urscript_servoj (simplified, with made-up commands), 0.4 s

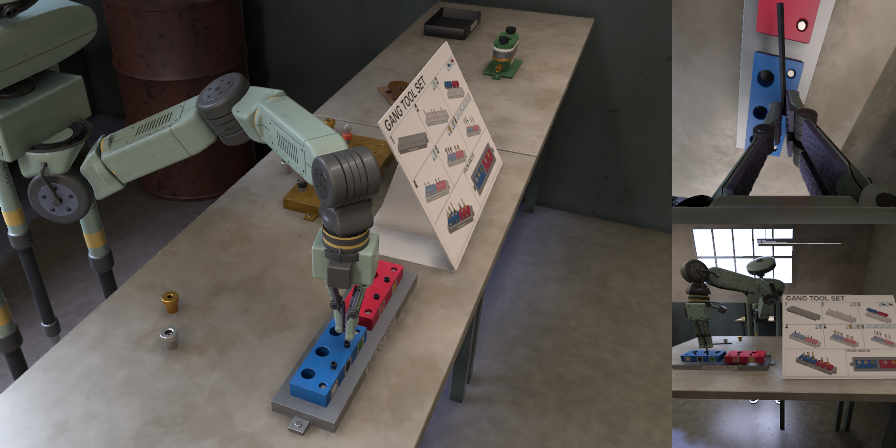R joints -26 117 97 66 63 94 -141, 828 -94 95, 0 -1 -100, 98 19 0, 4. Torso joints 571. Base. Camera 1118 -765 767, -34 75 -56, 91 41 -1
servoj([-0.4561, 2.0334, 1.6908, 1.1584, 1.0983, 1.6458, -2.4576])
rq_move(248)
set_torso([0.571])
set_base([0.000, 0.000, 0.0000])

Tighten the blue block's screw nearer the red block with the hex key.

servoj([-0.4559, 2.0410, 1.7198, 1.1712, 1.0821, 1.6196, -2.6734])
rq_move(255)
